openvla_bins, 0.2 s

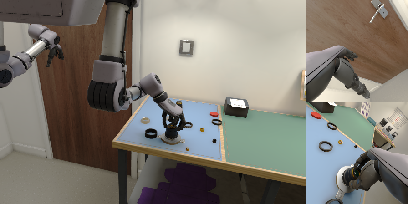R 88 109 950, -5 92 40, 97 14 -20, 44, tips 14 16 125, 23 74 126, 5 75 126, -12 42 56, -28 40 51. L -558 -233 1194, -29 75 59, -24 54 -81, 96, tips 15 12 123, 26 -105 124, 5 -106 125, -16 -106 122, -40 -102 103. Base. Camera 544, 5 -91 -40

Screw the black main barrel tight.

127 128 129 133 49 94 143 129 124 128 129 133 128 128 135 128 128 127 130 128 128 130 128 128 128 128 128 128 255 128 128 128 128 128 128 128 128 128 128 128 128 128 128 128 128 128 128
